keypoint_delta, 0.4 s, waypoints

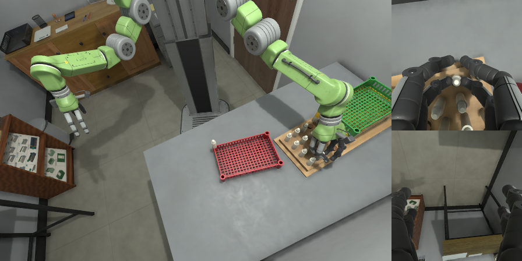R -632 574 429, -17 96 -24, 49 -13 -86, 126, tips 18 -74 147, 18 74 147, -18 74 147, -18 -74 147. L 367 713 250, 11 87 -49, -97 0 -23, 7, tips 18 12 147, 18 -11 147, -18 -13 147, -18 13 147. Base. Camera 807, -16 86 49, 98 18 0

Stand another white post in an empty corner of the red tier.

R500500500i500500500m500500500 L495447499495500499504500500t500500500i500500500m500503499r500497500 B501500500
